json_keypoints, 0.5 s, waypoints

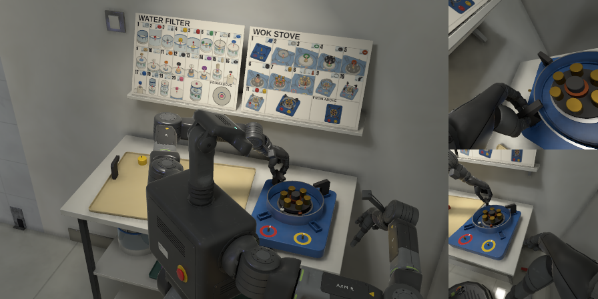R 478 -136 200, -35 36 -86, 83 55 -11, 96, tips 15 -12 123, 21 106 124, 4 106 125, -13 107 122, -28 104 102. L 547 317 119, 1 0 -100, -99 15 -1, 9, tips 14 -35 124, 23 -59 125, 6 -59 125, -10 -43 56, -22 -41 51. Base. Camera -543 -887 1309, 48 68 -56, 82 -57 0
{"right": {"points": [520.9, -179.0, 303.6, 430.4, -168.3, 206.4, 526.3, -104.3, 193.4], "thumb": [15.0, -12.0, 123.1], "index": [21.1, 105.6, 124.2], "middle": [4.0, 106.3, 125.3], "ring": [-12.5, 106.7, 121.6], "little": [-28.1, 104.4, 102.2]}, "left": {"points": [545.7, 317.5, 238.6, 532.4, 319.3, 118.5, 560.8, 315.0, 118.7], "thumb": [14.4, -35.0, 123.9], "index": [22.9, -58.9, 125.1], "middle": [6.4, -58.7, 125.4], "ring": [-10.2, -42.6, 55.6], "little": [-21.7, -41.4, 51.1]}, "base": [0.0, 0.0, 0.000]}

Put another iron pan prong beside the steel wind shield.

{"right": {"points": [520.8, -179.3, 303.7, 430.3, -168.6, 206.4, 526.2, -104.6, 193.5]}, "left": {"points": [545.8, 317.3, 233.0, 536.8, 318.5, 112.9, 556.5, 315.6, 113.1], "thumb": [15.1, -50.0, 118.4], "index": [21.8, -51.3, 122.6], "middle": [6.0, -50.2, 121.6], "ring": [-10.5, -42.2, 56.0], "little": [-21.2, -41.4, 51.2]}}
